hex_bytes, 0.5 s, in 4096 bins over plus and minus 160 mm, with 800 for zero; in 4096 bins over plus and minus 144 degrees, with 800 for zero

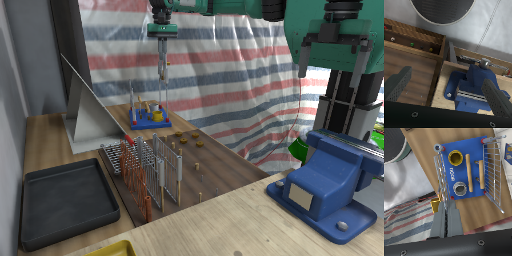R -115 121 1016, -1 100 0, -96 0 -27, 2. L 313 104 568, 0 100 0, 59 0 -81, 110. Base. Camera 387, 1 39 92, 100 -2 0

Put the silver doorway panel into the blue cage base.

7FE7FF891800800800FFF800800800800800800000800800800
